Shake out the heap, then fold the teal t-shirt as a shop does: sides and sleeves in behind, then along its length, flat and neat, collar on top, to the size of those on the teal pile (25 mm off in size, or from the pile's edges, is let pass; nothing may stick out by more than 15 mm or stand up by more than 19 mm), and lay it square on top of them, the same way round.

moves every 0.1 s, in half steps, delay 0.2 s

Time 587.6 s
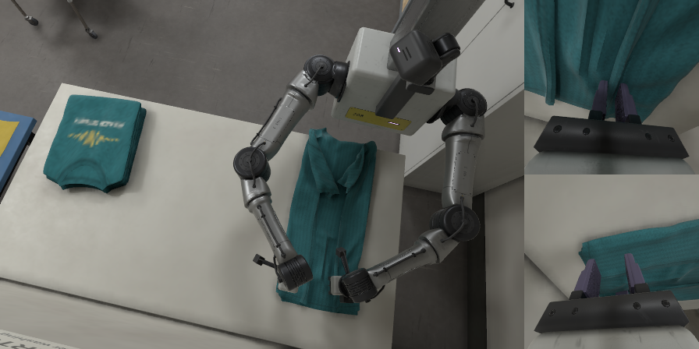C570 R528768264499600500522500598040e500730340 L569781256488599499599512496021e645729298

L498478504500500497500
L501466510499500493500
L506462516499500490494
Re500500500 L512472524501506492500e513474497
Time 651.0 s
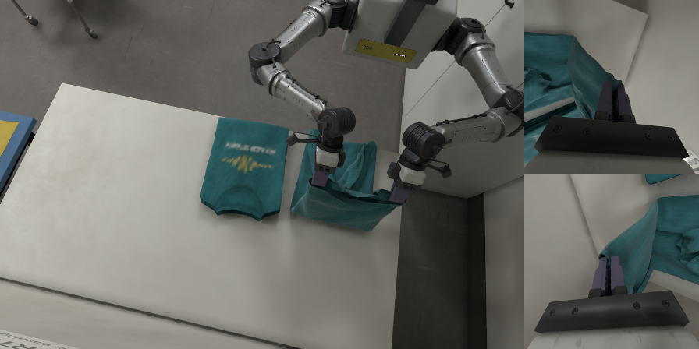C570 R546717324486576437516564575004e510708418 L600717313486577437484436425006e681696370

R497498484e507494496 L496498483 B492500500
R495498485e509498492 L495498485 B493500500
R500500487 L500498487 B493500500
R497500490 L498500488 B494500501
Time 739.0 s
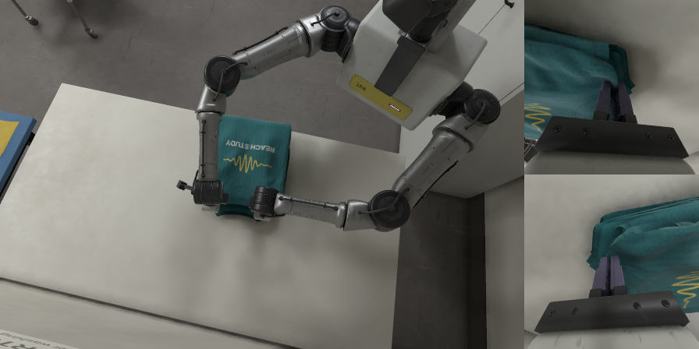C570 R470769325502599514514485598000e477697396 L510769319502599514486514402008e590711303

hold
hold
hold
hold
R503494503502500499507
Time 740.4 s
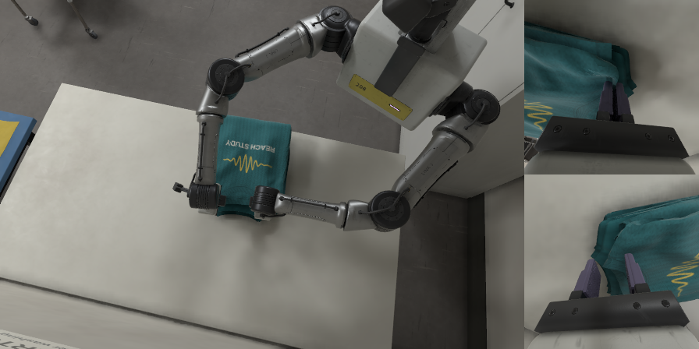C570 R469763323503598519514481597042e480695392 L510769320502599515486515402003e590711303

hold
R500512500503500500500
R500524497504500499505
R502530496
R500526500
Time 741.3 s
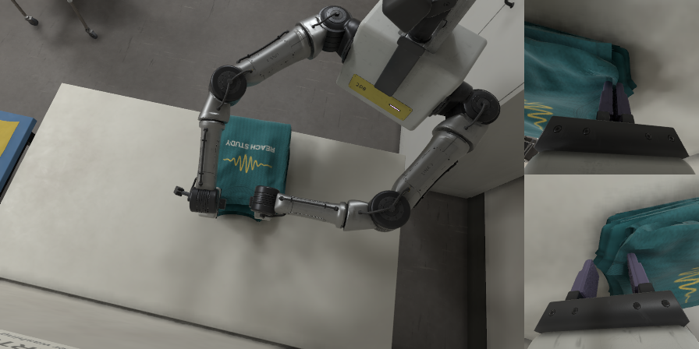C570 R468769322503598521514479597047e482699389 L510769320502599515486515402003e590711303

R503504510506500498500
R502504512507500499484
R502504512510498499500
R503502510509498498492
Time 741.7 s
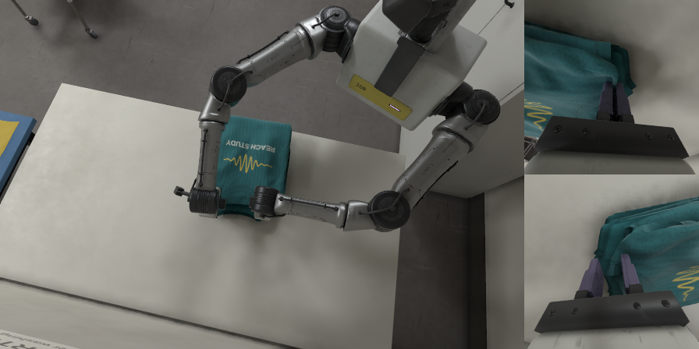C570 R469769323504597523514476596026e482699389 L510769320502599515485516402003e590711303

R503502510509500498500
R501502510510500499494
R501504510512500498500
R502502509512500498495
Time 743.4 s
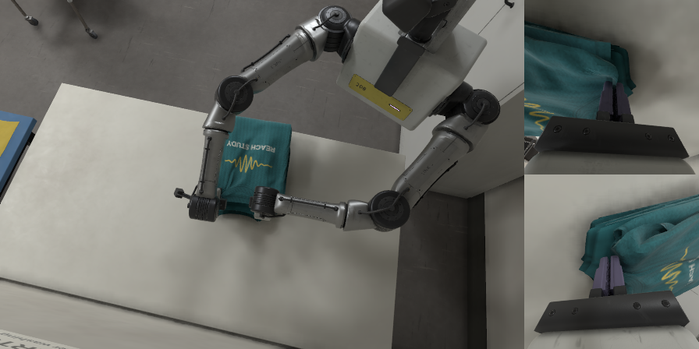C570 R469769327506591540512459590003e486702383 L510769320503599516486516402003e590711303

R500482497491502502500 L501494502514500498500
R499482496493502501500e494478508 L500490500514500498500
R499482496497500500500 L499486498514500498500
R499480496 L499484498513500497500e495494504
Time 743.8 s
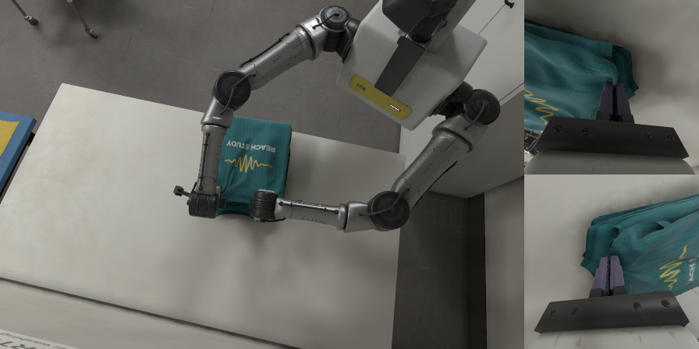C570 R469767326505593537513463592003e484699386 L511768320504597523486524404003e590712303

R499480496504500499500 L500482497512500498500e500490500
R497480497507500499500 L500478497512500498500
R500482497507500499500 L502474496512500498500
R500484497506500500500 L500470494510500499500
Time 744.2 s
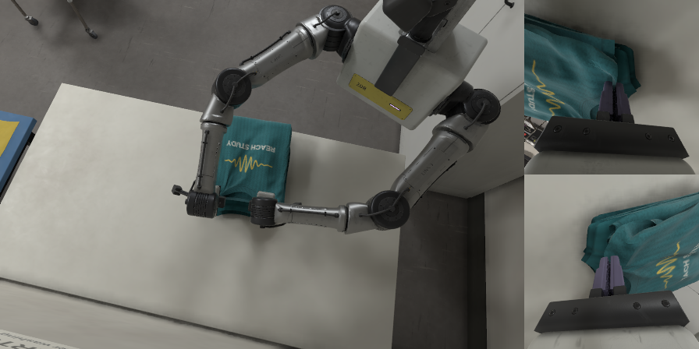C570 R469762326506593537513463592003e485696385 L511764320505594534486534407003e589712303

R499488498 L499478496507500499500
R499494498503500500500 L500486497504500499500
L500494500
R500500500
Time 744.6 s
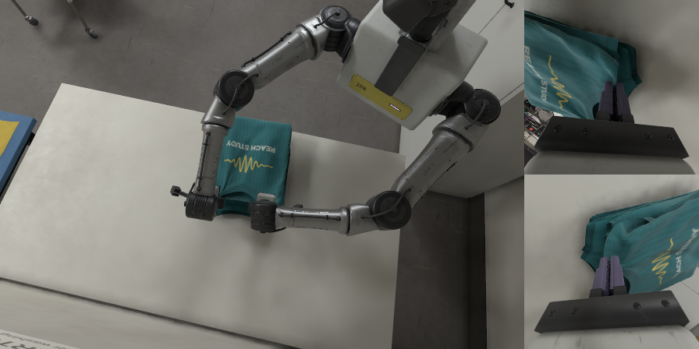C570 R469759325506591540513460591003e486695383 L511759319506592540487540409003e589710303

hold
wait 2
R500500497 L500500497
R499500493 L499500493
R498502488499500498500 L498502488
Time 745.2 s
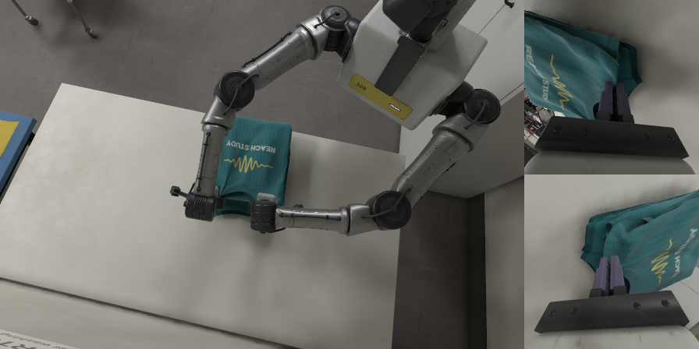C570 R469759325506591541513459590003e487695383 L511759319506591540487540409003e589710303

R498504486 L498502486
R498504486498500501500 L498504486
R498504486498500501500 L497506487
R497504487497500500500 L497506490497500500500
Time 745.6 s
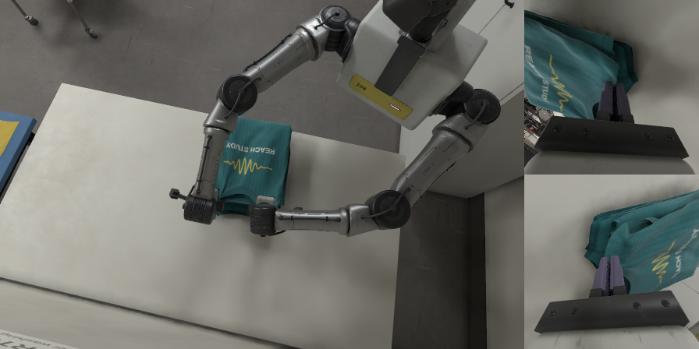C570 R468759323506591540513459590003e488697380 L510759316506591540487540409003e589710303

R497506490 L498506491
R498506491498500501500 L499506490
R499508493498500501500 L501508492
R499510493 L499510493498500501500
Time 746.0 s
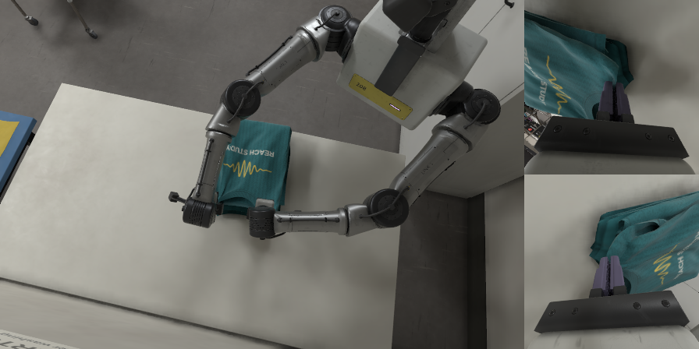C570 R468760320506592539513461591003e491698378 L510760314506592539487539409003e588710304

R500512494 L499512496
R499512496498500501500 L499512496
R499512496 L500512494
R499512496497500500500 L499512496
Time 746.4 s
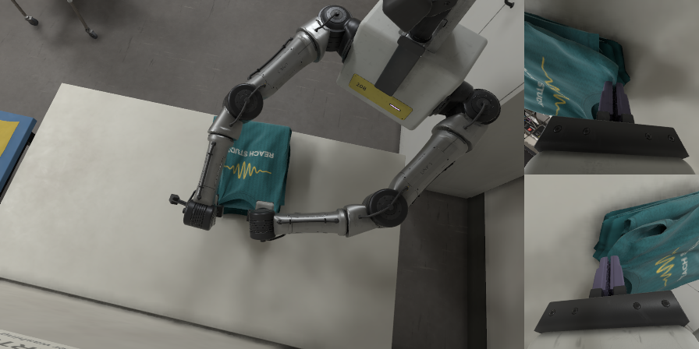C570 R468763319506592538513461591003e492700376 L510763313506592538487539409003e588711304

R500512497 L500512497497500500500
R499510498 L499510498
L500506500
R502502499
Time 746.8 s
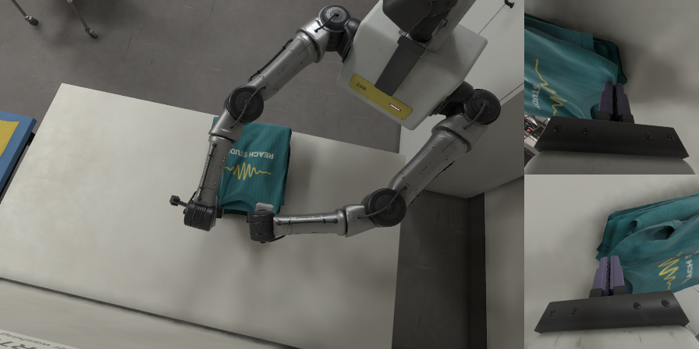C570 R468765318506593537513463592003e493702376 L510765312506593537486538408003e588713305

hold
hold
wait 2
R500502500 L500504500
R498506501 L500506500
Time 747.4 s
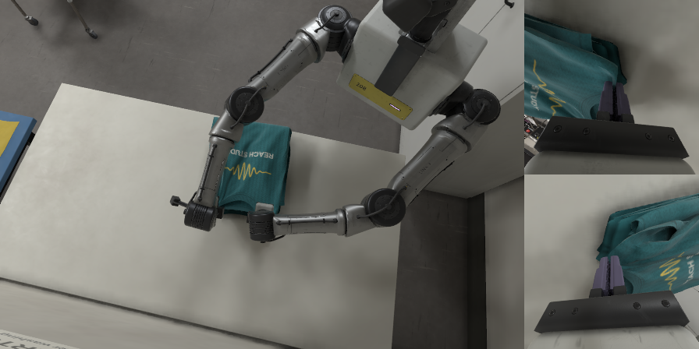C570 R468766318506593537513463592003e493703375 L510766312506593537486538408003e588713305

R498510501498500501500 L501510502498498501500
R498512501 L501512502
R500510500 L502510499497500500500
R500508500498500501500 L502506499
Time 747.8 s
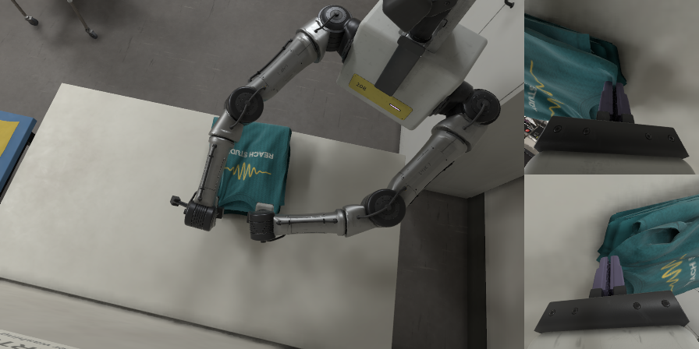C570 R467767319505593536513463592003e493703376 L510767313505593537487537408003e588714305

hold
hold
hold
hold
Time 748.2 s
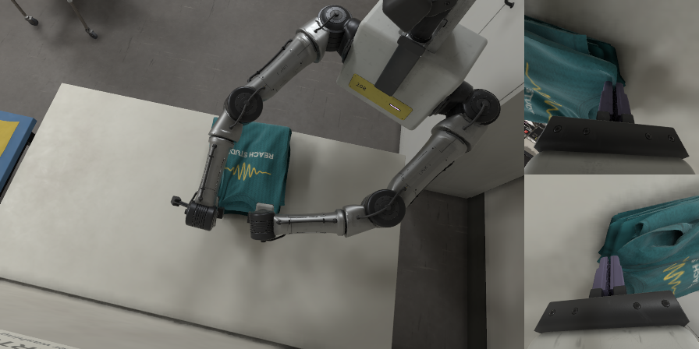C570 R467768319505593536513464592003e493704376 L510768312505593536487536408003e588714305

R499502498499502498515
R497504497497502500507 L500500497497500500515
R499504496496500501500 L500502494496500501507
R500502494496500501509 L499502493496500501514
R499500493494500500500 L499502493496500501500
R499500493494500500512 L498500494493500501508
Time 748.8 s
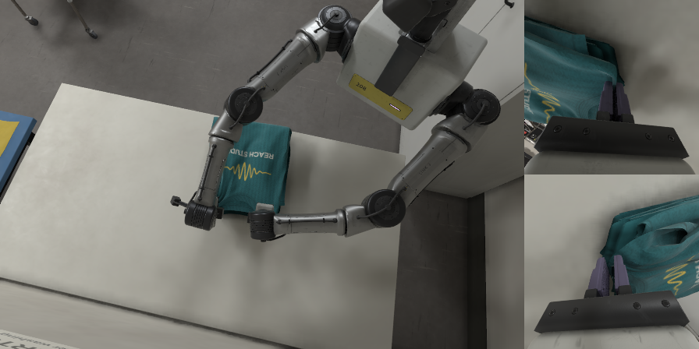C570 R467769318505594534514466593010e493704376 L510768312505594534487535407005e588714305

R498502494496500501500 L499500496
R499502496496500501514 L499500496496500501500
R500500497496500501500
L500500497
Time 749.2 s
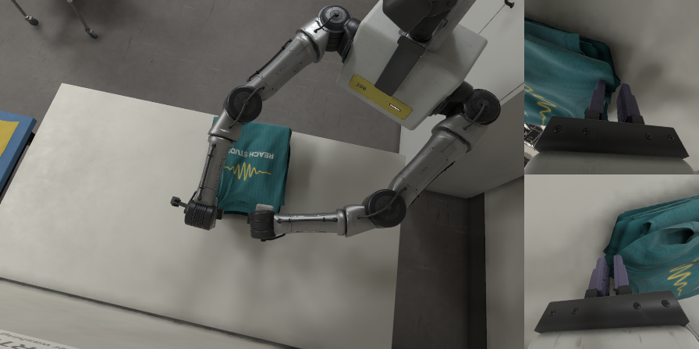C570 R467769317505595531514469594016e492704377 L510769311504595531487531406022e588714305

R499500498
L502502499500500500505
hold
L500500500
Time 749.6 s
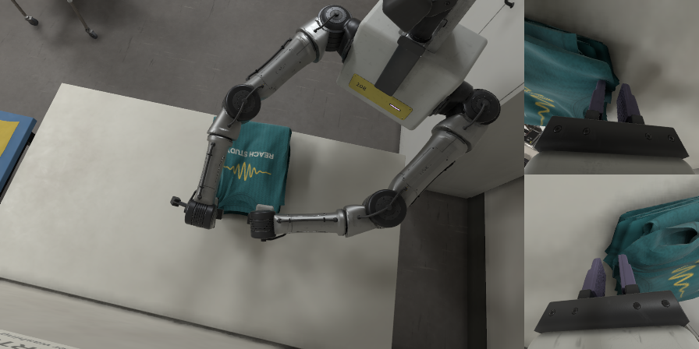C570 R467769316504596529514471595024e491704377 L510769310504595529487530405022e588713304

R499500498497500500500 L499498498497500500497
R499500496 L497498497
R499498493494500502500 L499500493493500501500
R501498489491500502500 L499498490491500502500
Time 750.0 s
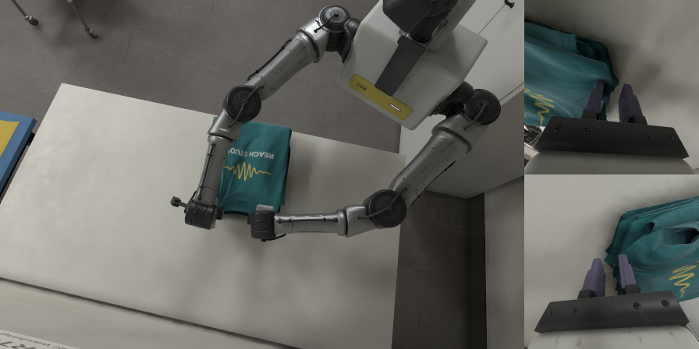C570 R467769316505596529514471595024e491704377 L510769310504596529487530405027e588713304

R498494488490500501500 L498496486490500501500
R498492486490500501500 L497494487490500501500e499482498
R496486483490500501500 L497488484490500501500
R496482483491500502500 L497480481491500502500
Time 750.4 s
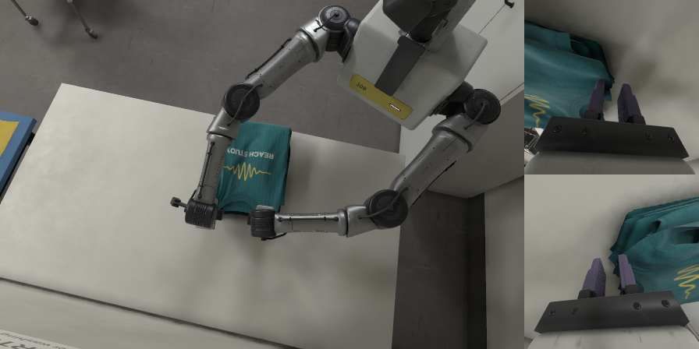C570 R467769314504597523514477596024e490703378 L509768308503597523486524404024e589712304

R498478486491500502500 L498476486493500501500
R499474490493500501500 L499474490493500501500
R497474497494500500500e492474506 L499474496
R500474500e493474511 L500474500496500501500
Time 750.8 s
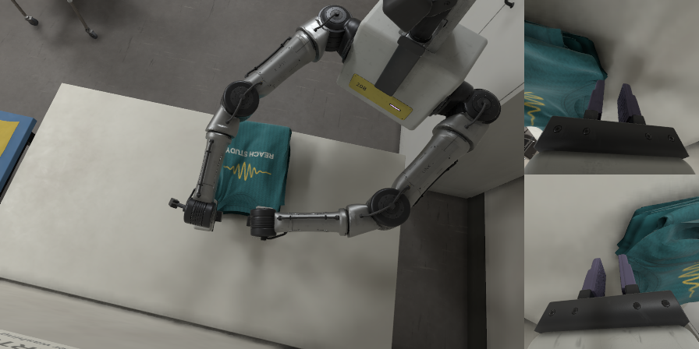C570 R466765311502599516514484598024e490701379 L509765304502599517486517402024e588708303

R500474500497500500500 L500474500496500501500
R500474500496500501500 L500474500
R500472503 L501474502497500500500
R501472504497500500500 L500472503
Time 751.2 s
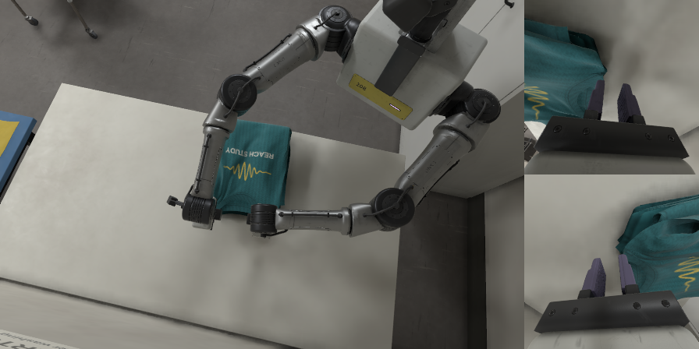C570 R466759310502599513514487598024e488696381 L509759304502599513486513402024e589704302

R501472504497500500500 L501472504496500501500
R501472504497500500500 L501472504
R501474504497500500500 L501474507497500500500
R501476507 L501476507497500500500
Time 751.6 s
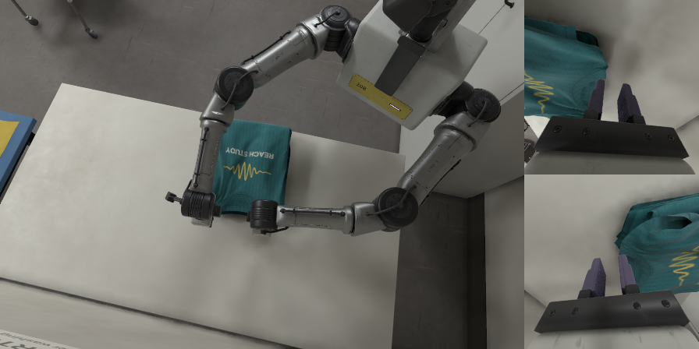C570 R466754311502599511515489598024e486692384 L509754304502599512486512402024e590701301

R500484506498500501500 L500482506
R500492503 L500490503
R501496502
hold
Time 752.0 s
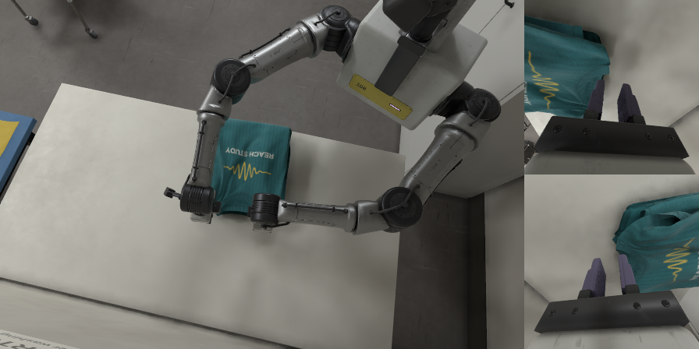C570 R466748312502600509515491599024e484689387 L509748306501600509486509401024e590698300

L500500500
hold
R500500500500502500500 L501500502
R500500500500506500500 L503500510
R500500500498512501505 L505500522
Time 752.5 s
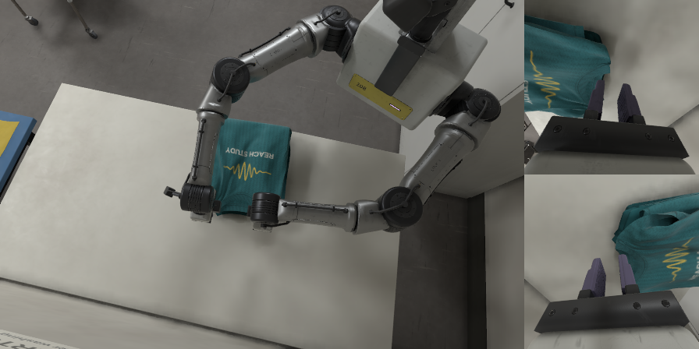C570 R466748312501600509515491599024e484689387 L509748306501600509486509401024e590698301

R500500500498524501500e498500504 L508500538497502500500e505490496
R500500503498532501503 L512500551497500500504
R501500504498536501500e495494507 L512498558498500501500
R501500504498536501503 L512498558
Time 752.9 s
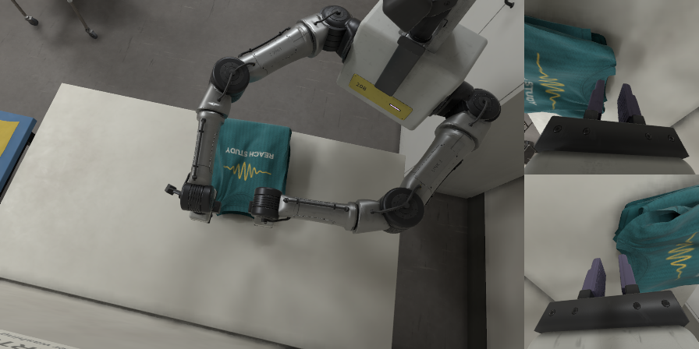C570 R466748312502600508524492597024e483689387 L510748310501600508486508401024e591697300

R500500506498538501500 L515498558499500498500
R501502507498536501503 L515500558499500498500
R502500509498536501500e493490511 L514498559497500500500
R502500512498536501504 L512500558
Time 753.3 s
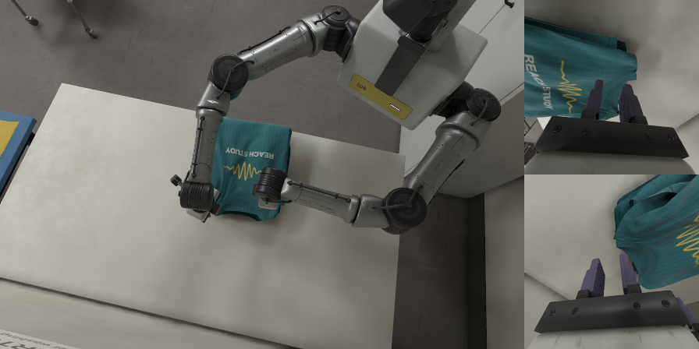C570 R466748313502600506550493587027e482688389 L513747323501600507486507401028e592696299

R500500513498536501500 L512498558
R499500514498536501500 L514498559500500500500
R502500514498536501500 L514500559498502501503e488492510
R503500516498536501503 L515500558e485492513
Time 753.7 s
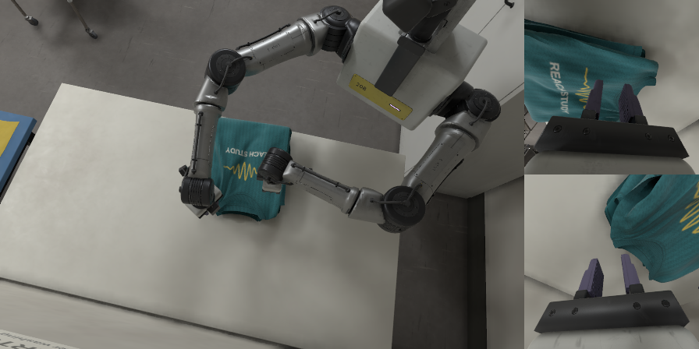C570 R467748315503600504571495570031e480686392 L516747335501600505486505401028e590696300

R501500517498536501500 L514498559497500500500e488490513
R501502520500536503500e490494522 L512498558
R501502523500536503500e490488522 L514498559
R500498521498536501503e490484522 L514498556500500500500
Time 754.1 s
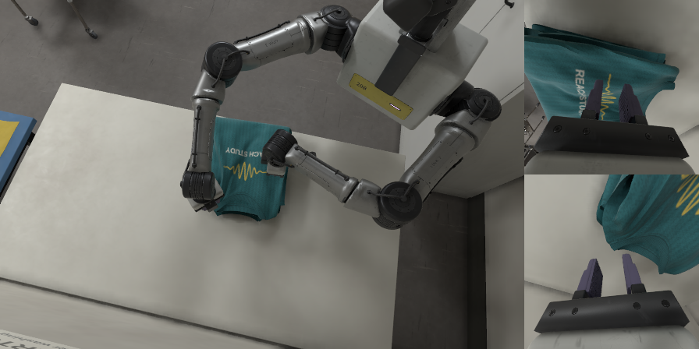C570 R467748319503600502587497549034e478685397 L519747348500600504485504401029e588694303

R500502524500536500500 L515502558497500500500
R502502524498536501500 L514498559
R502502527498536501500 L514498559
R502500530498536501503 L512498558498500501503
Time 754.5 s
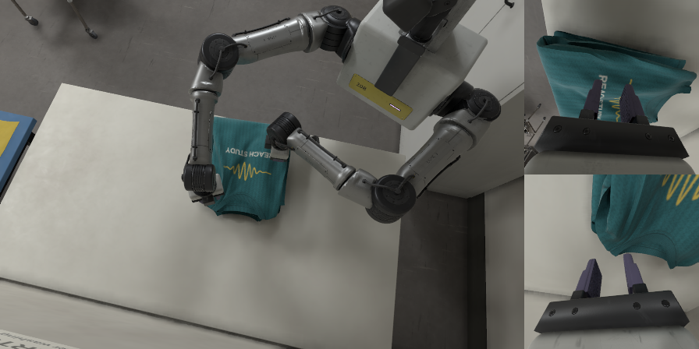C570 R467748323502600501597498524037e476682402 L522747360500600502486502401031e584693307

R500500531498536501500 L512500558
R502504533498534501504e490488532 L514500556
R498518541500524500500e489496533 L514500554499500498500
R498530547500512500500e487504537 L512498545497500500503
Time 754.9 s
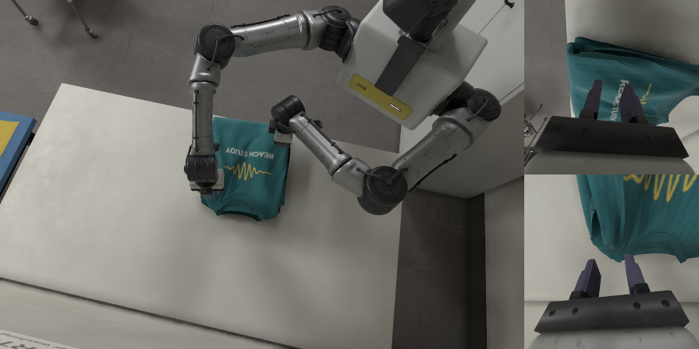C570 R468748329501600500600499500040e473681408 L524746371500600501486501401031e580693312

R498532541 L507498533499500498496
R499522527 L504498520500502500500
R498512513
R500504503500500500505 L500500500500500500500
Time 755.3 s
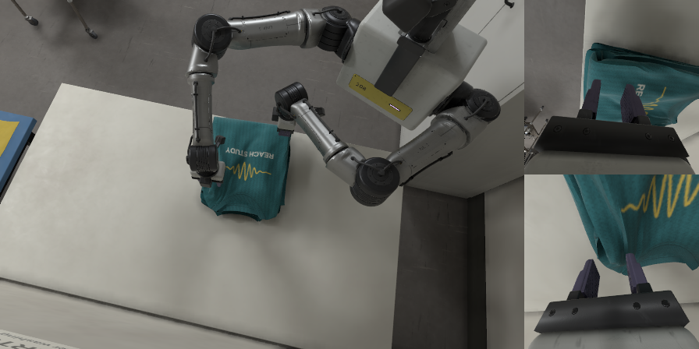C570 R467754339500600499599500485044e471681416 L527746383500600500486500401034e576692317

hold
R500500500
hold
R500500500500500500497
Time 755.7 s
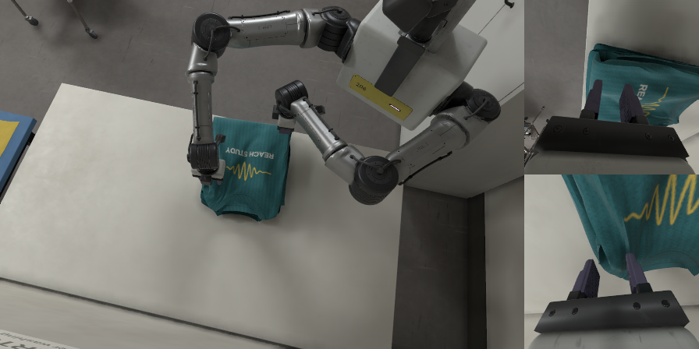C570 R467755340500600499599500485044e470681417 L527746383500600500485500401030e575692318

hold
hold
R500504500
R500508500
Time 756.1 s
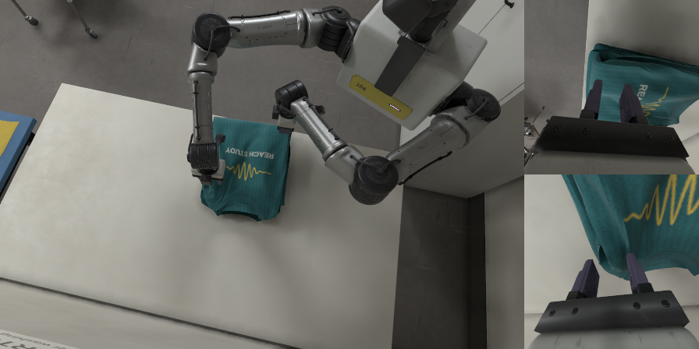C570 R467755340500600500599500485046e470681417 L527746383500600500485500401030e575692318

R501516502
R500522503
R501526504
R501524504502498499500
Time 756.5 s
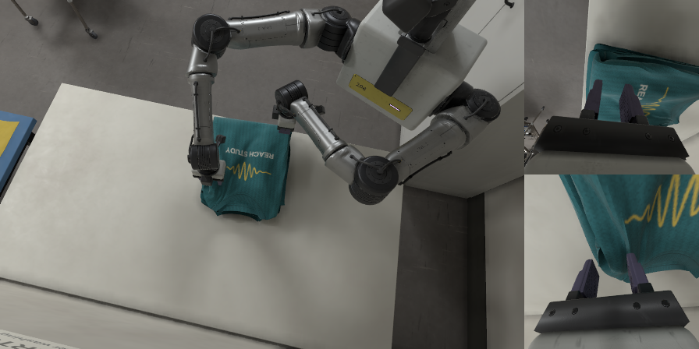C570 R467758340500600500599500485046e470682417 L527746383500600500485500401030e575692318

R500522503
R500518500
R501514502
R501508502
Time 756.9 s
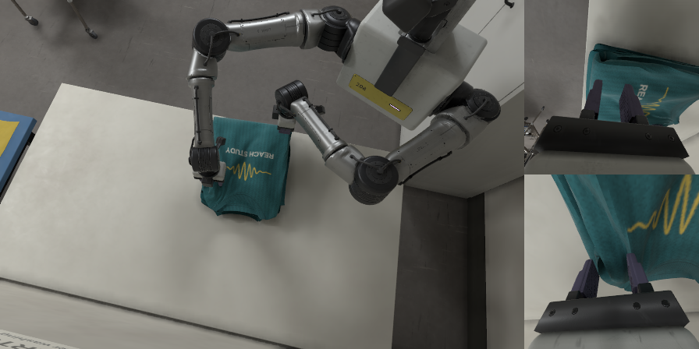C570 R467762341501600500599499486046e470685417 L527746383500600500485500401030e575692318

R501504502
R500502500500500500492
R502500499
R504500499500500500490
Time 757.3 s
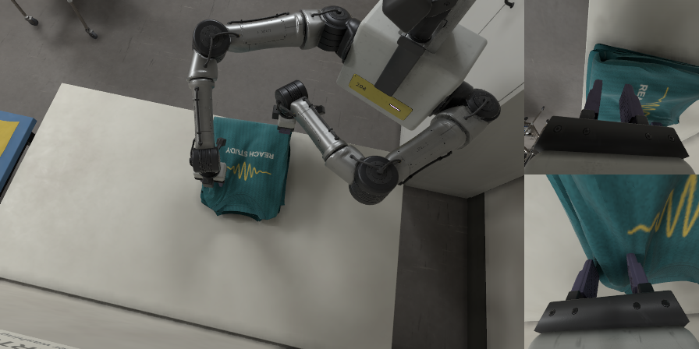C570 R468764341501600500599499486046e470686417 L527746383500600500485500401030e575692318

R506500500
R504500499
R504500499500500500490
R504500499500500500490
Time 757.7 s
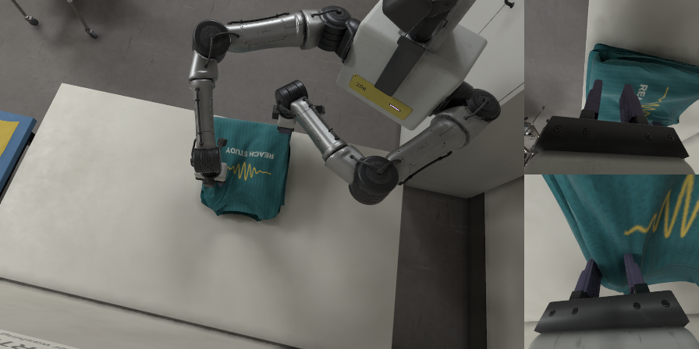C570 R468764341501600500599499486036e470686416 L527746383500600500485500401030e575692318

R506500500500500500490
R506500500500500500490
R504500499500500500490
R504500499500500500492
